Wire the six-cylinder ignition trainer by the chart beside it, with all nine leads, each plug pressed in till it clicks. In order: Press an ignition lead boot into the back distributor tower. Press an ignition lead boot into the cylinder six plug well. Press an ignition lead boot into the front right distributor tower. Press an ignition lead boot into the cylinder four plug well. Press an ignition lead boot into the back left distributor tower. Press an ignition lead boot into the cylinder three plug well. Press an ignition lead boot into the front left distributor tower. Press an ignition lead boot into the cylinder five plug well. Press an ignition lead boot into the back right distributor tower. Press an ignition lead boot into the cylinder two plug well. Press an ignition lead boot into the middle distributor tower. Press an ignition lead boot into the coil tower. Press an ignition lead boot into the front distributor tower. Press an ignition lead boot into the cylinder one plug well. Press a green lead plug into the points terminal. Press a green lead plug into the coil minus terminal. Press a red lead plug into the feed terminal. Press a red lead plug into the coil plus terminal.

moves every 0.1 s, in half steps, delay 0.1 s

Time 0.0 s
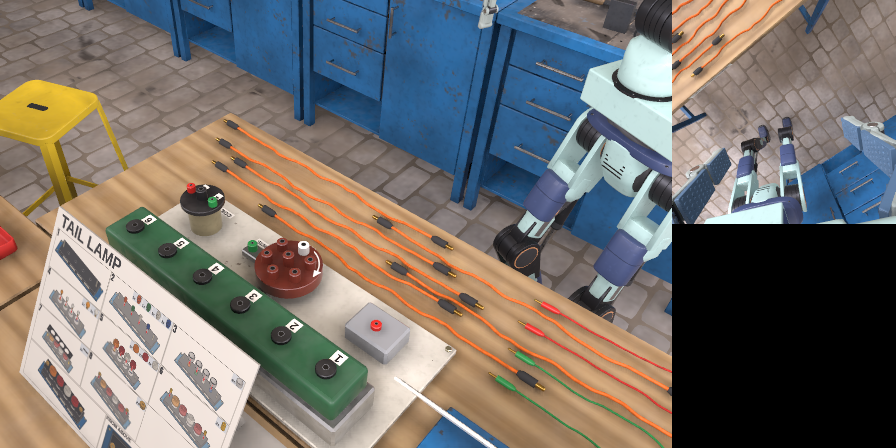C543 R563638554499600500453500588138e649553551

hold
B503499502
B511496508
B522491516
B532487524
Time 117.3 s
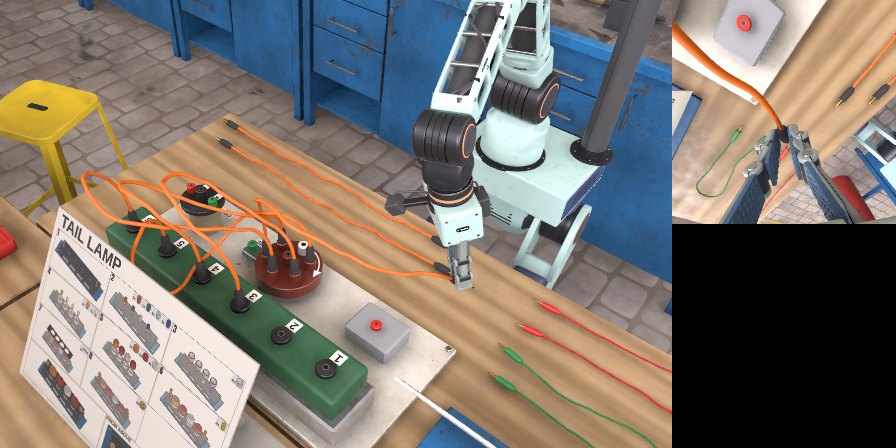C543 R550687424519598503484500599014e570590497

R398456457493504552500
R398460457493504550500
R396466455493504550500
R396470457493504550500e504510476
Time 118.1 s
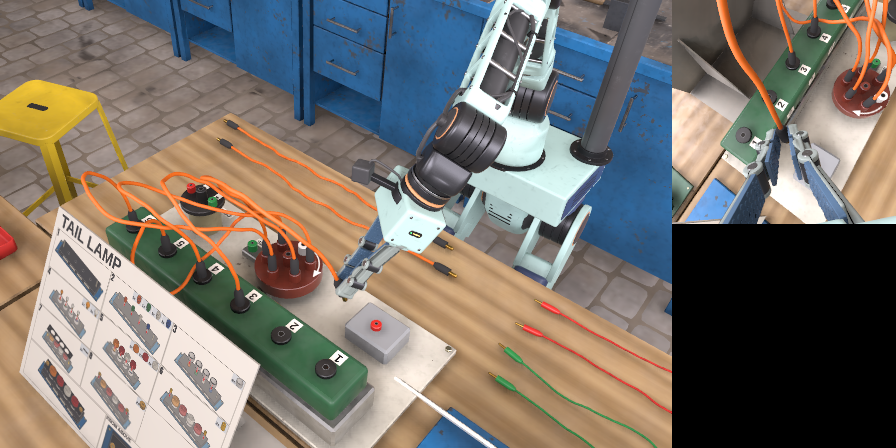C543 R502673403444582495491500600014e575595485

R408538469495502538500
R438550483496498520500
R467540494499498508500
R488520500
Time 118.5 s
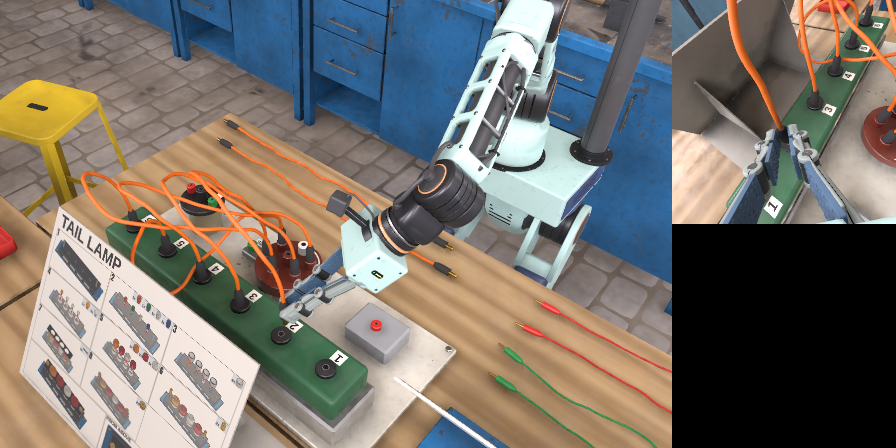C543 R487680399430571494492501600014e573602477

hold
hold
hold
hold
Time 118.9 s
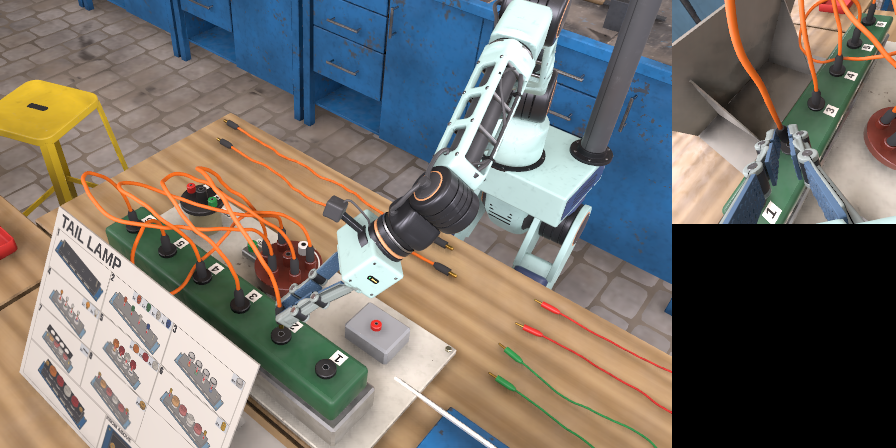C543 R487681399430571494492501600014e573602477

R498512502502500502500
R498520502
R500520500
R500512500
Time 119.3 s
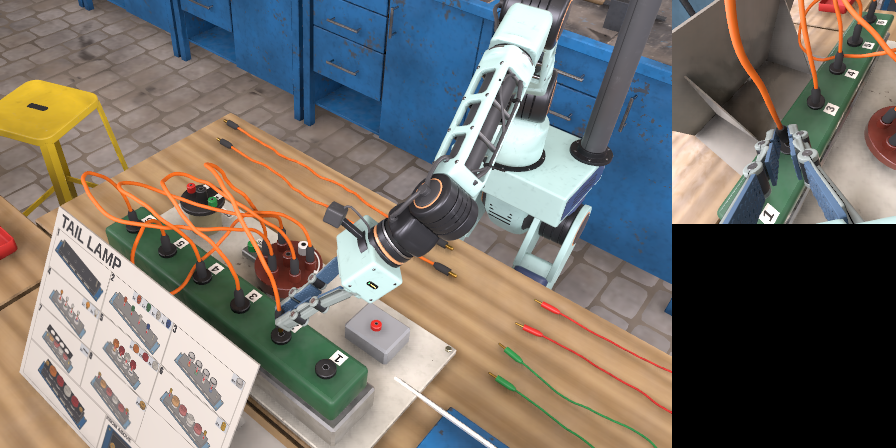C543 R487684399429570494492500600014e573603475

R500514500
R500516500
R500512500
hold
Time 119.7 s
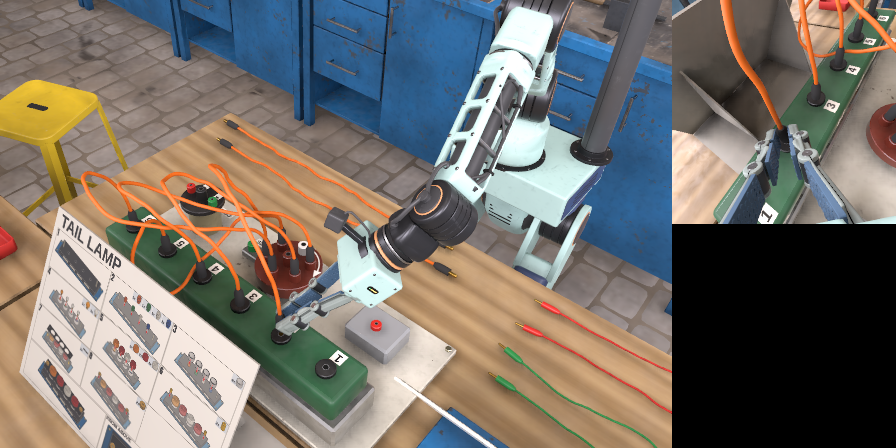C543 R487686399429570494492500600014e573604475

hold
R500506500
R500516500
R500526500
R500528500
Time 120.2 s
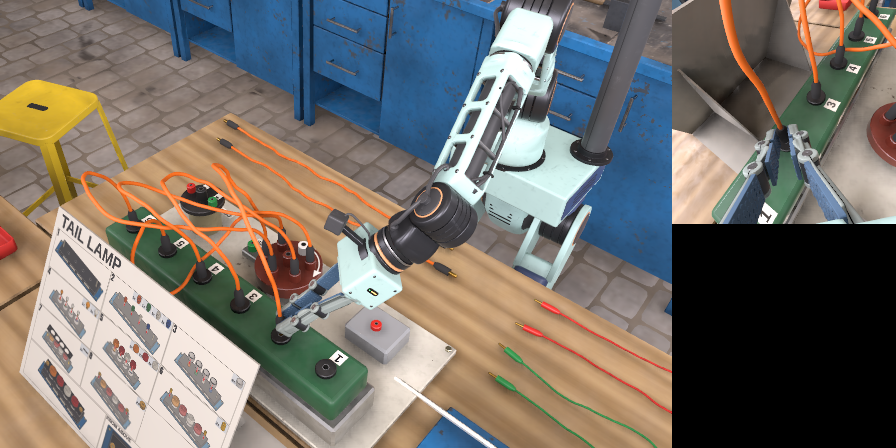C543 R487687399429570494492501600014e573604474

R500530500
hold
hold
R500510500
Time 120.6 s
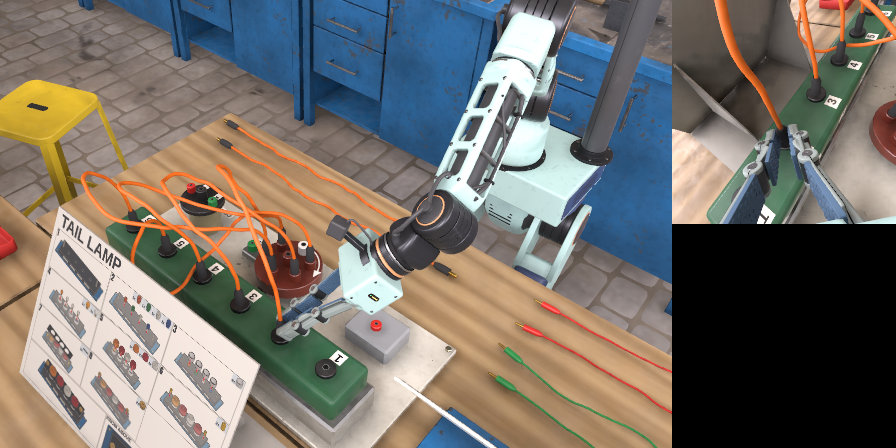C543 R487689399428569494492501600014e574605473

R500498500
R500496500
hold
hold
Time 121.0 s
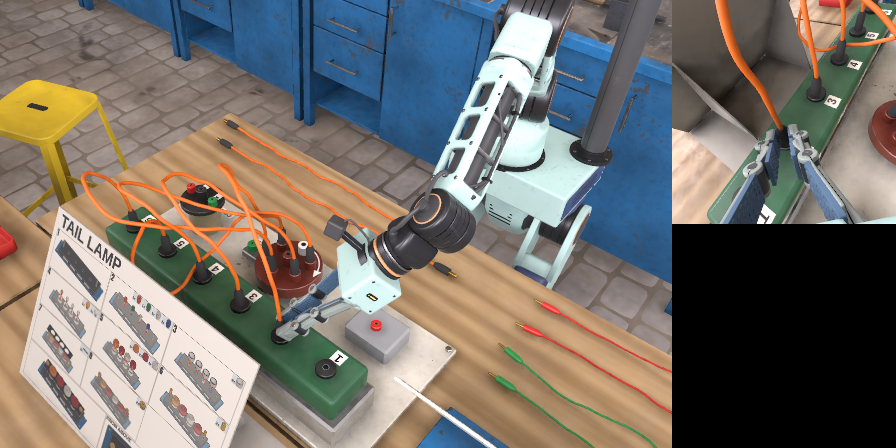C543 R487689399429570494492500600014e574605474

R500496500500500500514
R500496500500500500507
hold
hold
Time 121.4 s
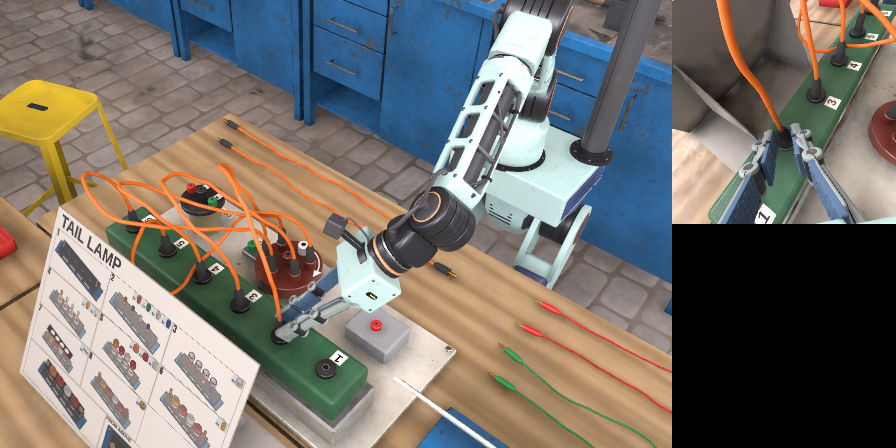C543 R487688399429570494492500600021e573604474

R512492502
R528474503
R550458517499504492500
R568456539502514476500
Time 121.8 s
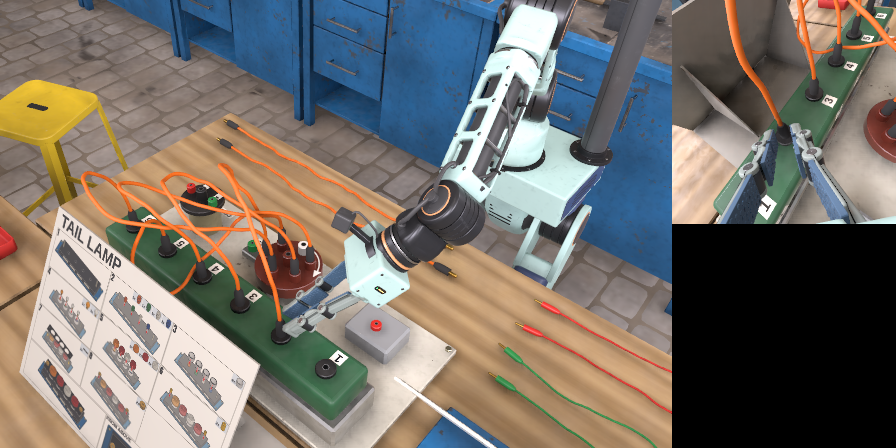C543 R491685399429571494492501600021e575603475

R572466564501520462500
R565486579499524451500
R559502590498526445500
R554514593496526444500
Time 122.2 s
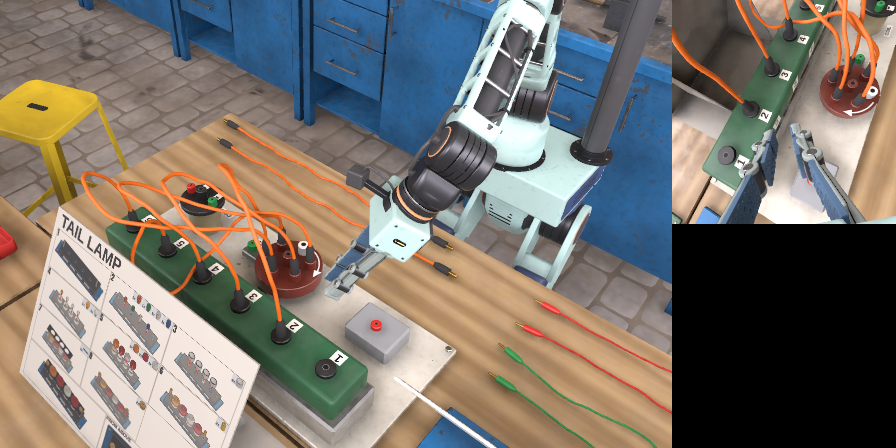C543 R507679416457590503509501600021e575593490

R551520590493526446500
R548524592491528448500
R547528590489526449500
R548530592485526447500
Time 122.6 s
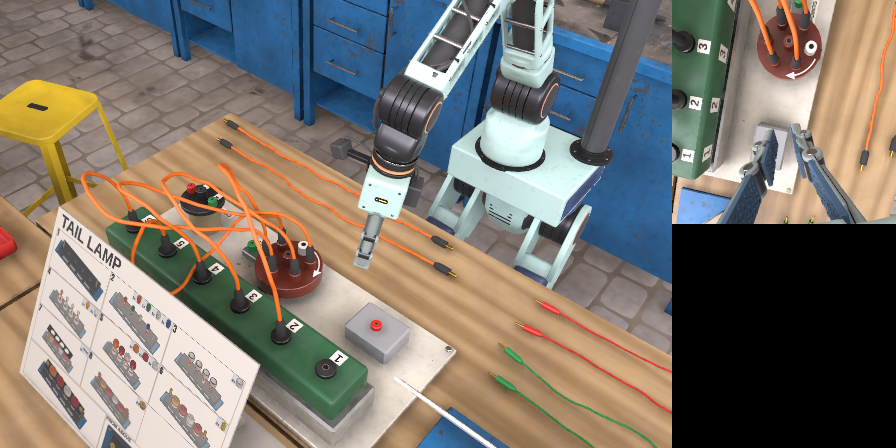C543 R517685436493600501528501596021e572588502

R546532594483526448500
R546536594481528450500
R547540590478526451500
R547544588476526453500
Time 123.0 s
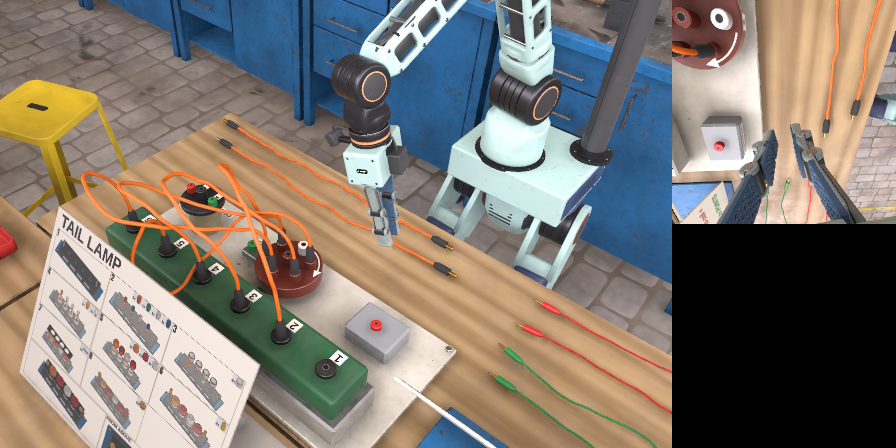C543 R526691453524596487544501590021e570586511

R548552584474526453500
R549562578472526454500
R543564556474522463500
R532560526482516474500e434528515
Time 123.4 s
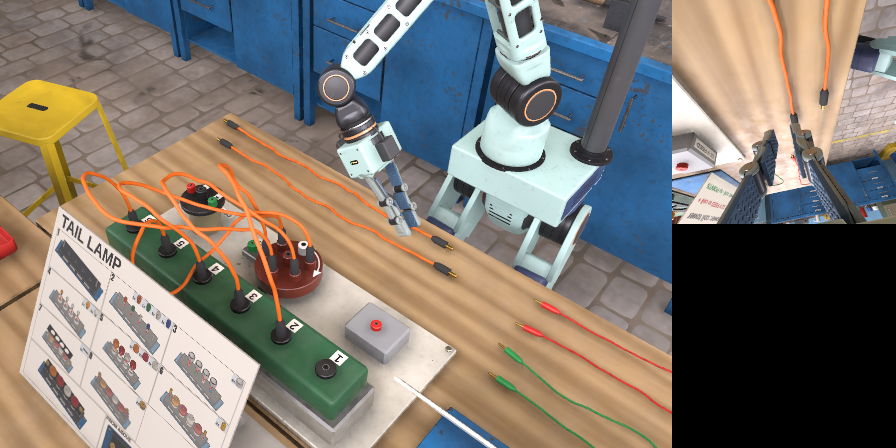C543 R537705471551576459562501578021e559589519

R519544506490508486500
R506520499
R502504500
hold
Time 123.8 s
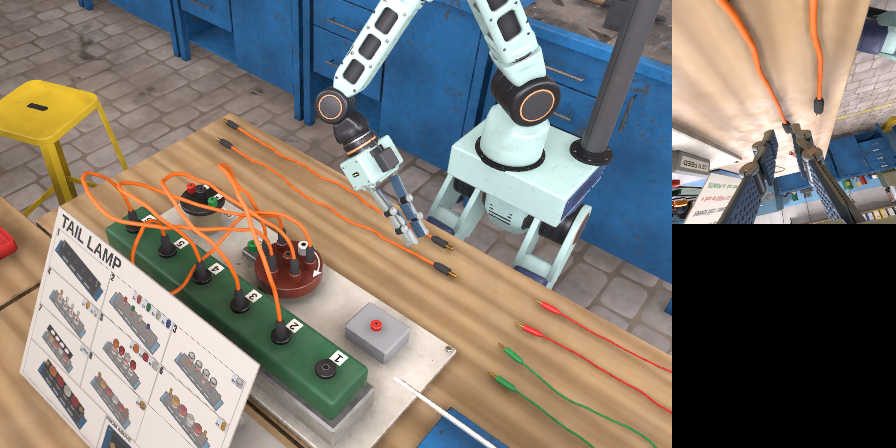C543 R539711472554570454565500576021e552592520

R500500500
R512504490
R533508473
R548514462500498500500
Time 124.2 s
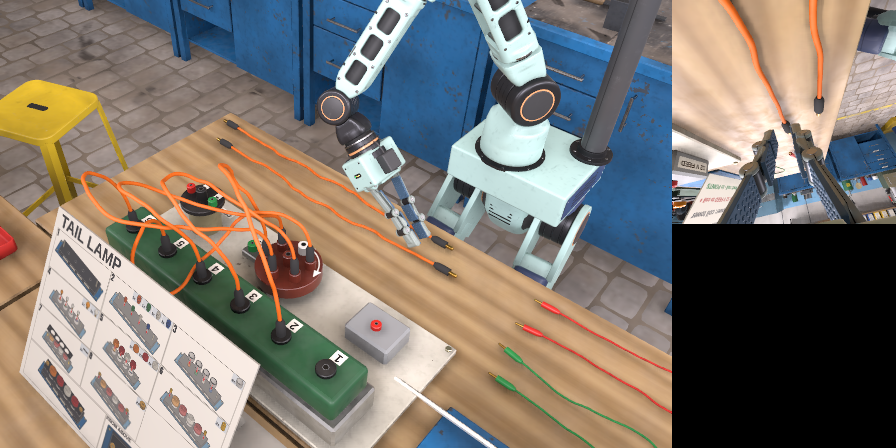C543 R543711469554571454565500576021e554591519

R550520460500496500500
R541528467
R524532480
R512530492
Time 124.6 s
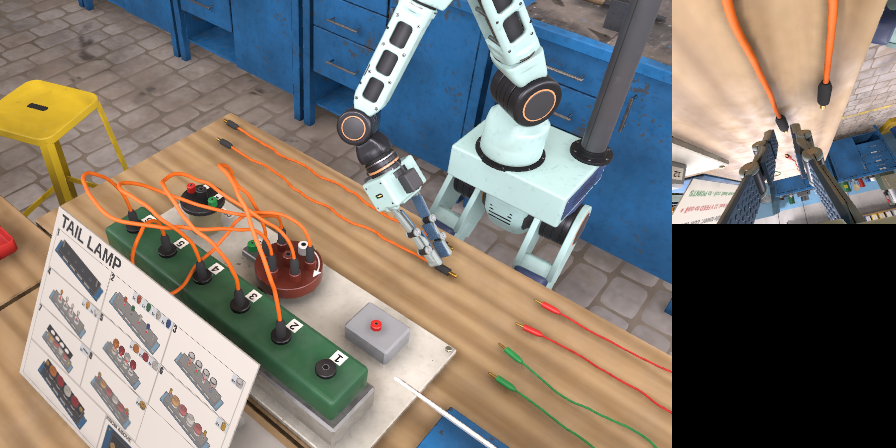C543 R551716462555571455563500578021e554592516

R502522498
R500512500
R500504500
R500502500
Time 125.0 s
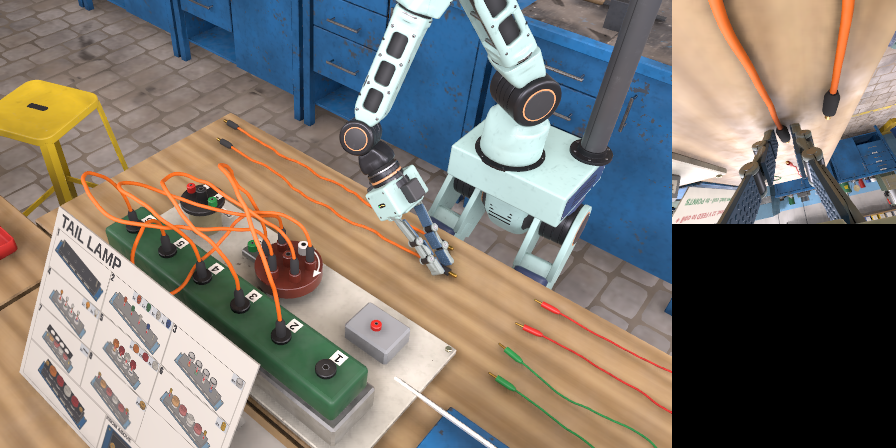C543 R552720462555571455563500577021e550594514

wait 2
R500502500500500500490
R500502500500500500490
R500502500502500500490
R500502500502500500484
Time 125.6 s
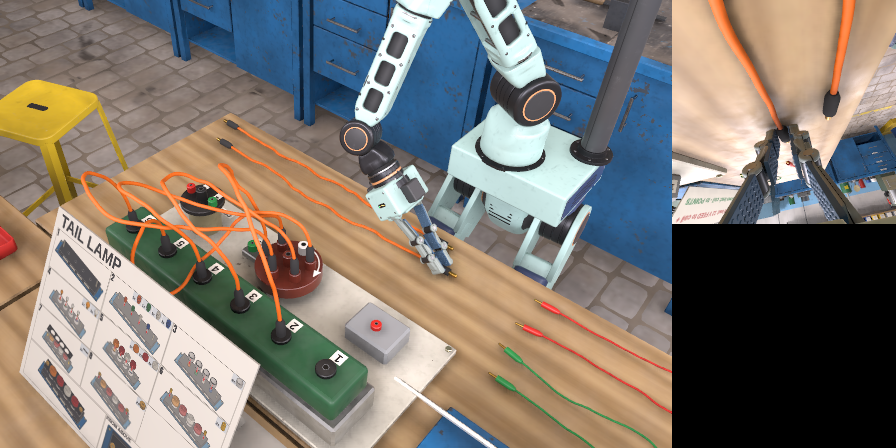C543 R552720462555571455563500577014e550594514

hold
hold
hold
hold
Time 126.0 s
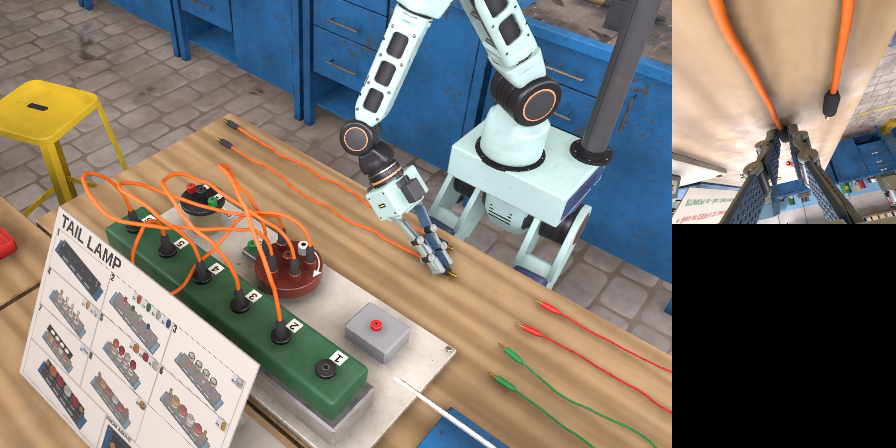C543 R552720462555571455563500577014e550594514

R500482500497498504500
R498450502494496509500
R489426506488490520500
R474422511479484535500
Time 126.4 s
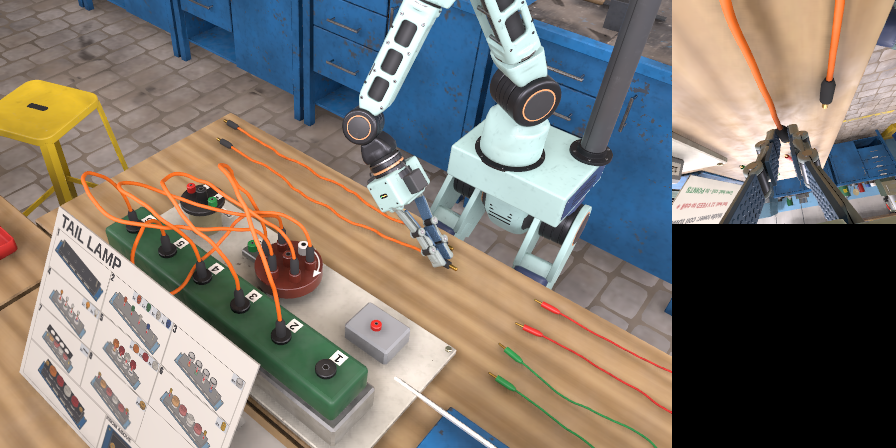C543 R551713462552572454561506579014e555591516

R457428515475478546500
R446434517477474551500
R438442517479474551500
R434450519483474552500
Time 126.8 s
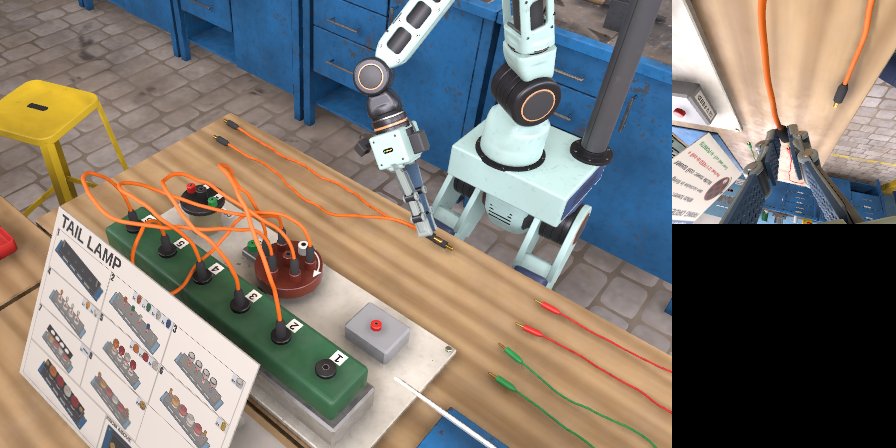C543 R541698465533579448540538584014e575582525

R431456520485476552500
R427458519488474555500
R426460517490474555500
R424464515494474554500
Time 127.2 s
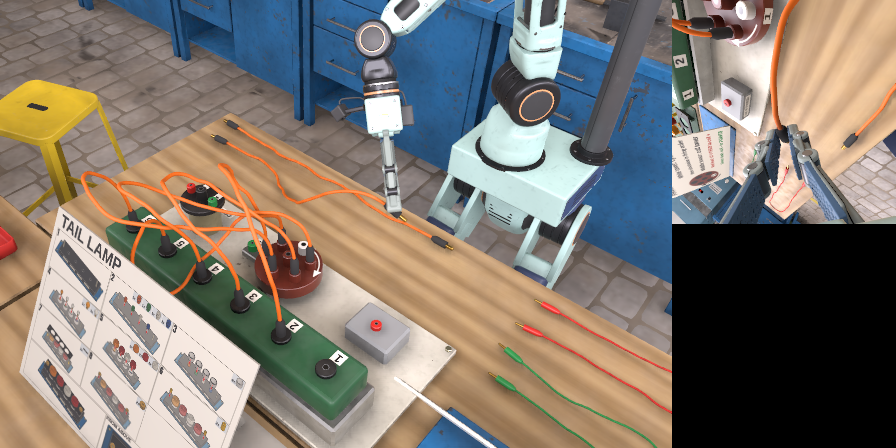C543 R526688470511582444504556583014e586580529

R421466512498474557500
R419466508500472557500
R421470498502474555500
R421478488505476554500
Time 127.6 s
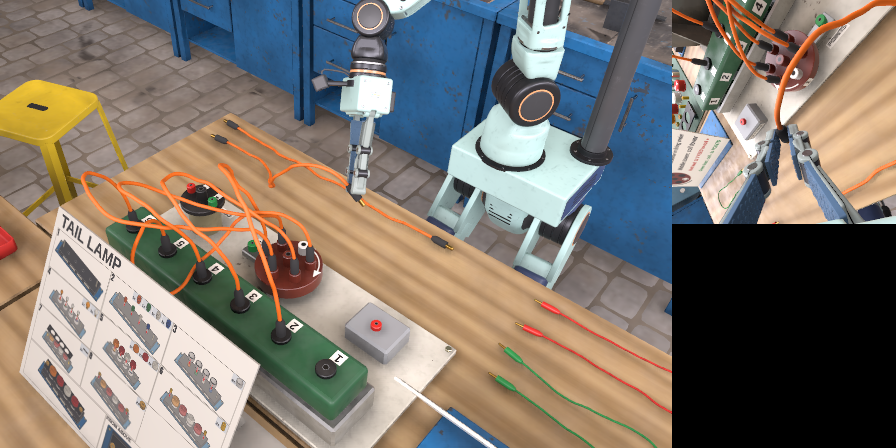C543 R509680472489581442464551578014e590580530

R424492470509476554500
R432508451512476557500
R443520443513478553500
R456530449512482547500
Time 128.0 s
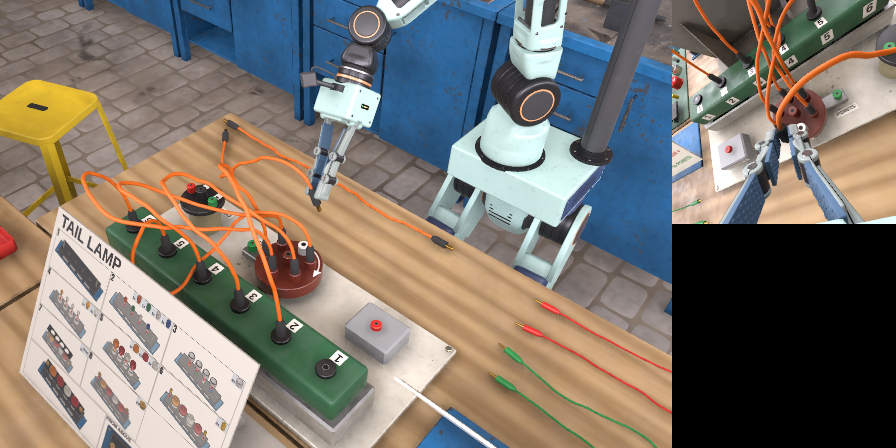C543 R493679464468576444434525571014e587580529

R463534455513484541500
R472542464511490528500
R477548469506496513500
R485538479
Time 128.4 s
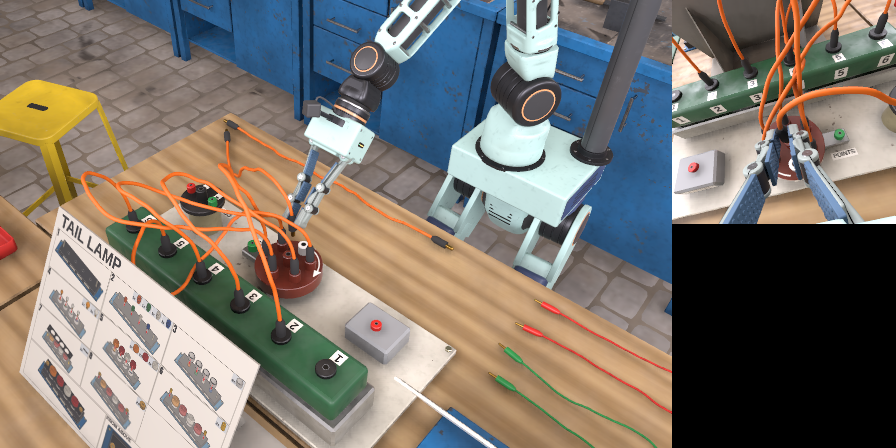C543 R485689454454571446424500565014e575582524

R496516491
hold
hold
hold
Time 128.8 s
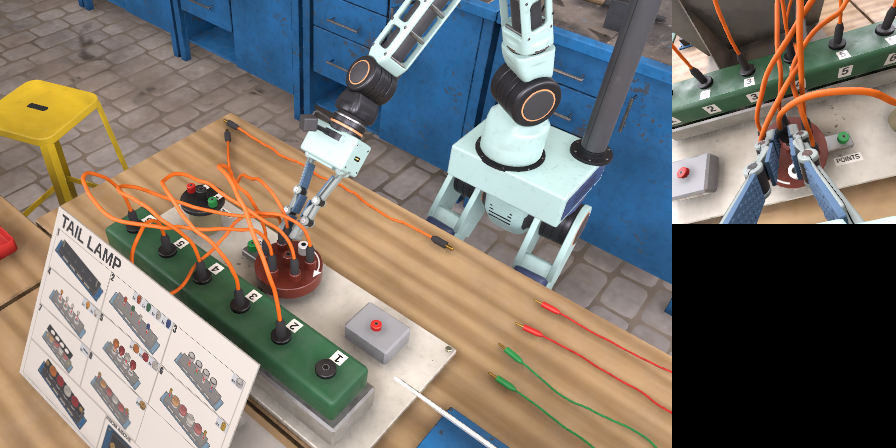C543 R484691453454570446424500565014e573583523

hold
R500510498500500502500
R498520498
R498518500
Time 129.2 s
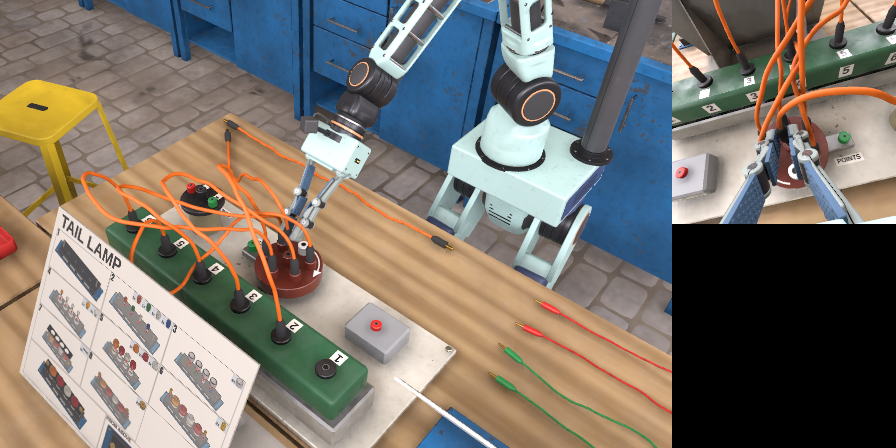C543 R484692453453570446424500565014e573583523

R500512500
R500512500
R500516502
R500512502
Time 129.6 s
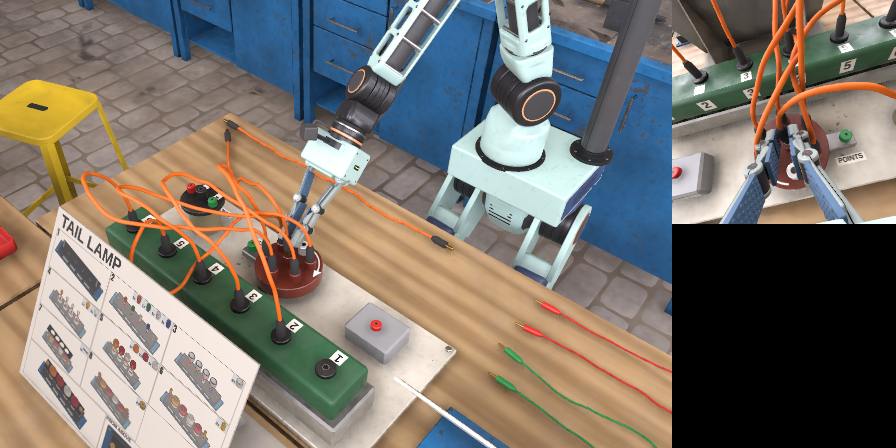C543 R484695453453570446424500565014e570584522

R500510500500500500500
hold
hold
R500514500
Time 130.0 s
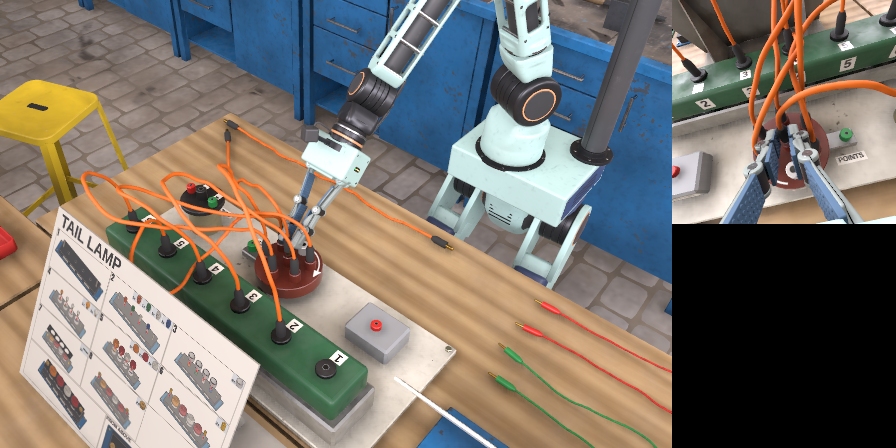C543 R484696453453569445424500565014e569584521

R500526500
R500528500
R500528500
hold
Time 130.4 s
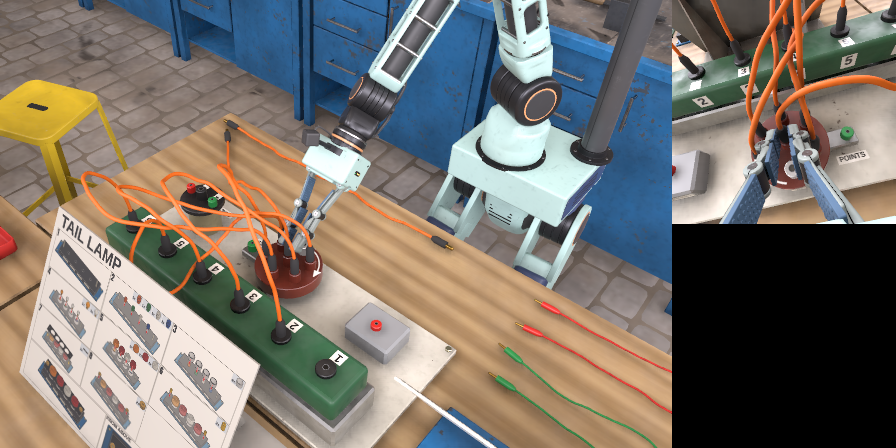C543 R484699453452568445424500565014e567585519

hold
R500508500
R500498500e499498514
R500496500
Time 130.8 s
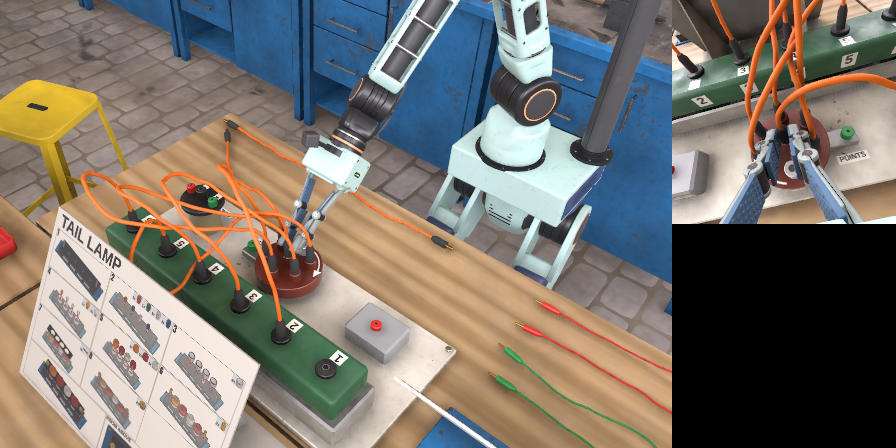C543 R484699453453569446424500565014e568585521

hold
hold
R500496502500500500515
R500496502500500500507
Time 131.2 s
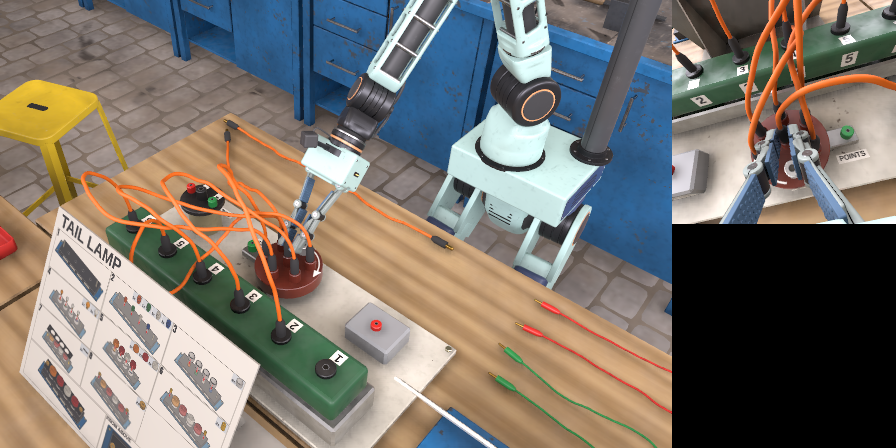C543 R484699453453570446424500565015e567585521

hold
hold
R502498500
R514482513
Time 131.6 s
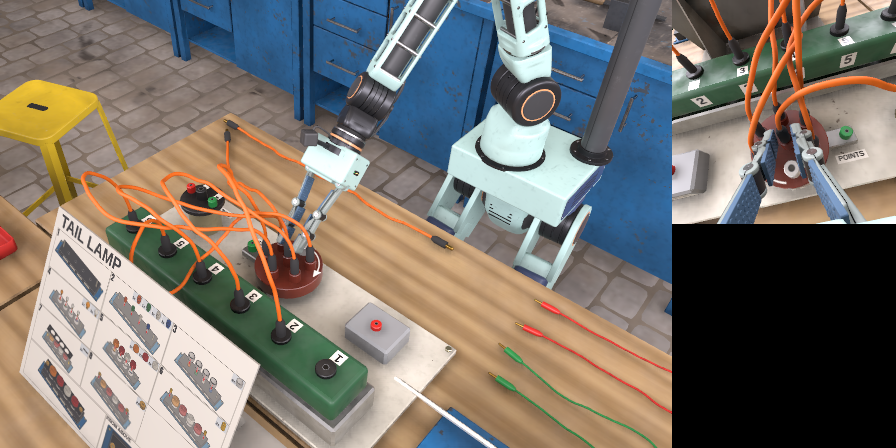C543 R484698453453570446424500565021e568585521

R524466525
R525462529503496496500
R522470526507494493500
R520476526510494492500
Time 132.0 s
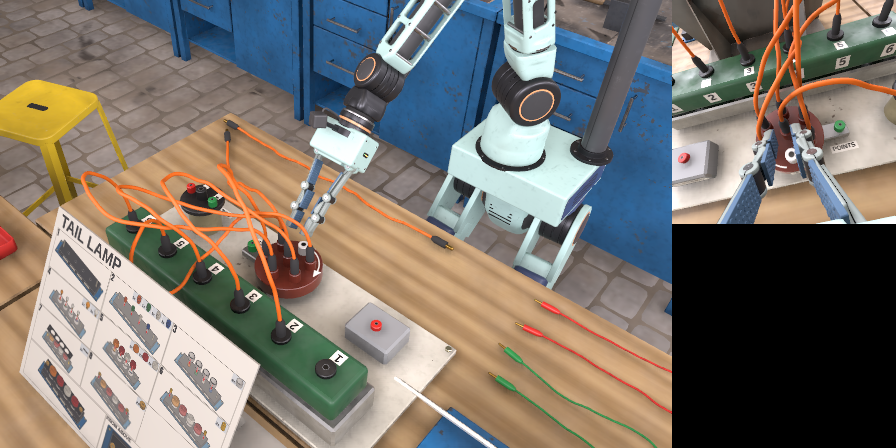C543 R489691459456572446423500563021e578581526

R520474526510492492500
R520472526510492492500
R523472533514492490500
R527464554523486486500
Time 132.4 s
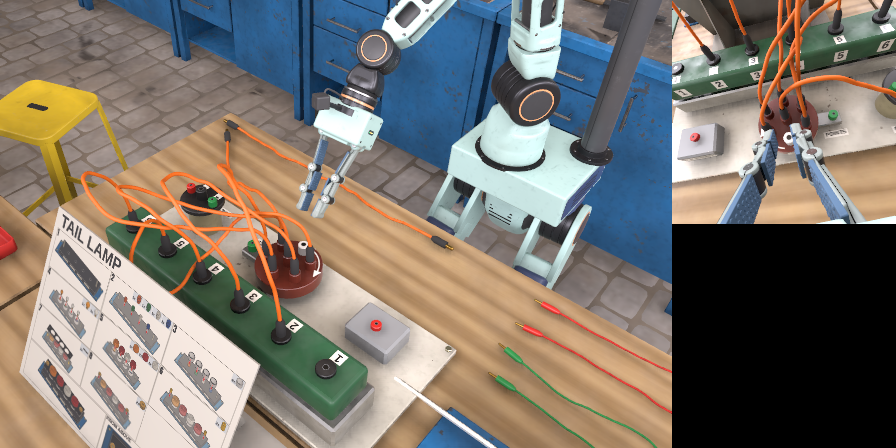C543 R493685464462578449420500559021e584580527

R523462573530480479500
R494478592537478476500
R461500603541476477500
R439516603543474477500
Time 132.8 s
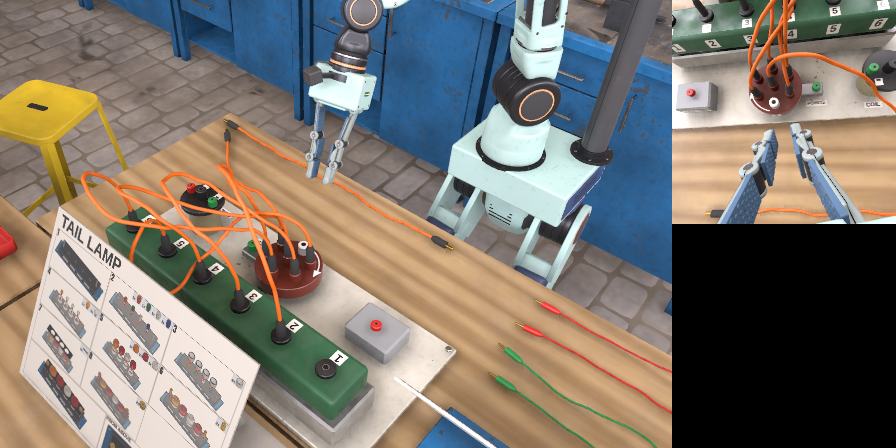C543 R493680483483593468411499545021e582580528

R427524599544474480500
R425528588544474483500
R424530584543474485500
R423532580545474490500
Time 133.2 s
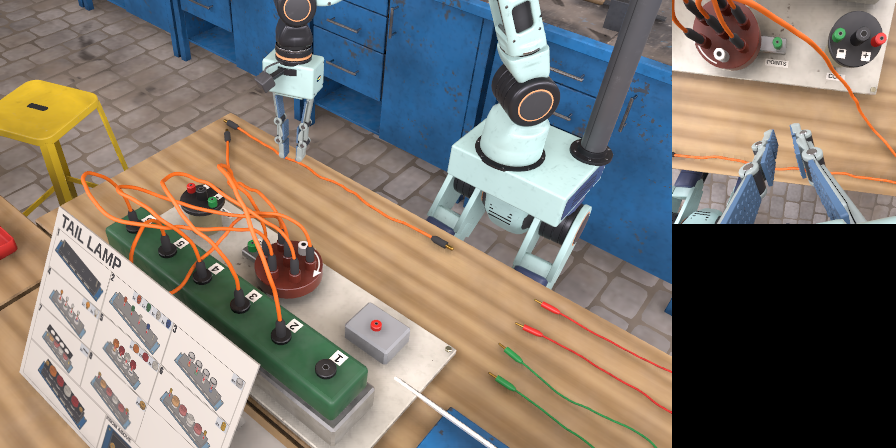C543 R479684501498600494404500530021e564585525

R420534581546474490500
R420536581548474492500
R420540583548474494500
R424542582547472498500
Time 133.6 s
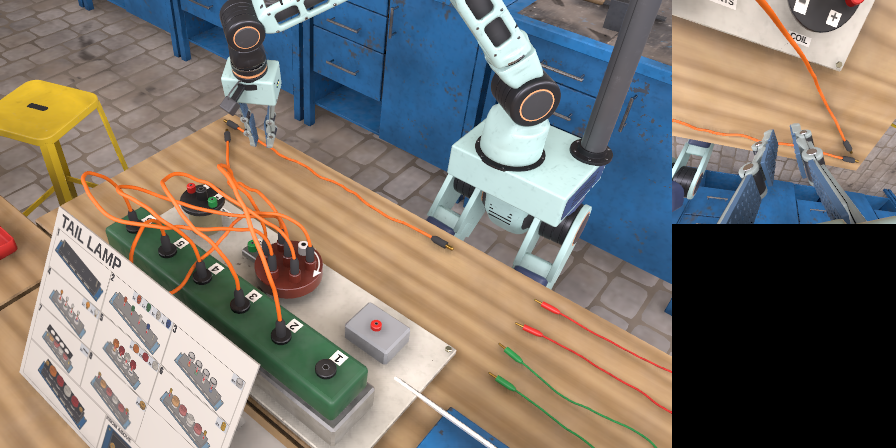C543 R460692521503595533400500509021e540601517

R427546580547472500500
R433552577546472502500
R441560571544474504500
R458562555536478504500
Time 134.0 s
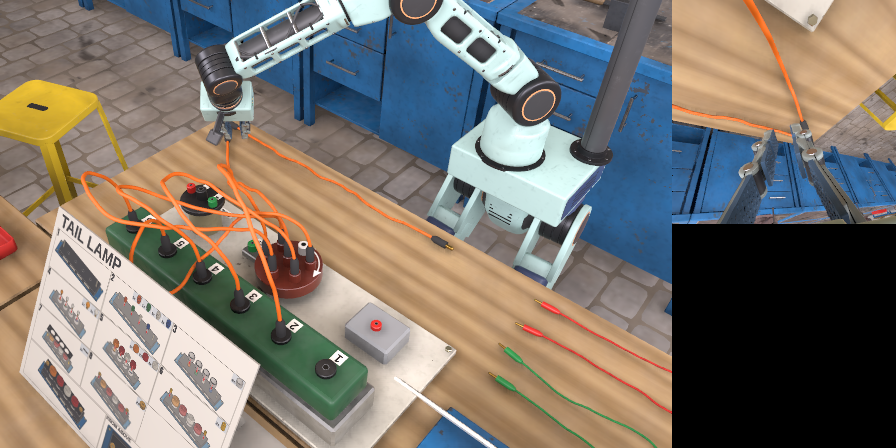C543 R446702539493578562400499491021e530613510

R475558538524484502500
R491538519512492502500
hold
hold
